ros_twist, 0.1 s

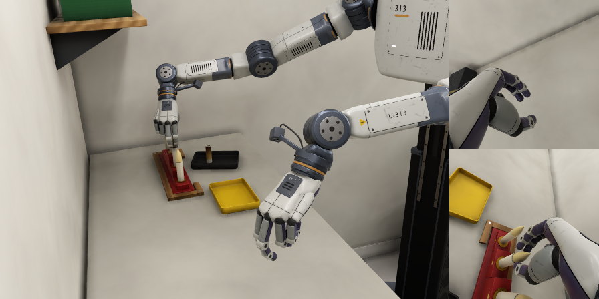R 595 -531 145, 0 0 -100, 59 81 0, 21, tips 15 29 124, 24 64 125, 6 65 125, -10 40 61, -22 40 56. L 777 165 191, 0 1 -100, -100 -5 0, 32, tips 15 -23 125, 24 -70 125, 6 -71 126, -10 -40 66, -22 -39 60. Base. Camera 1223 646 648, -53 -76 -38, -80 59 -5

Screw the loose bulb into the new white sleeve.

right_twist: {linear: {x: 0.000, y: 0.000, z: 0.000}, angular: {x: 0.00, y: 0.00, z: 0.00}}
right_gripper: {position: 0.021}
right_thumb: {thumb_x: 0.000, thumb_y: 0.000, thumb_z: 0.000}
right_index: {index_x: 0.000, index_y: 0.000, index_z: 0.000}
right_middle: {middle_x: 0.000, middle_y: 0.000, middle_z: 0.000}
right_ring: {ring_x: 0.006, ring_y: -0.009, ring_z: -0.005}
right_little: {little_x: -0.003, little_y: -0.001, little_z: 0.014}
left_twist: {linear: {x: 0.000, y: 0.000, z: 0.000}, angular: {x: 0.00, y: 0.00, z: 0.00}}
left_gripper: {position: 0.032}
left_thumb: {thumb_x: 0.000, thumb_y: 0.000, thumb_z: 0.000}
left_index: {index_x: 0.000, index_y: 0.000, index_z: 0.000}
left_middle: {middle_x: 0.000, middle_y: 0.000, middle_z: 0.000}
left_ring: {ring_x: 0.000, ring_y: 0.000, ring_z: 0.000}
left_little: {little_x: 0.000, little_y: 0.000, little_z: 0.000}
cmd_vel: {linear: {x: 0.000, y: 0.000}, angular: {z: 0.00}}
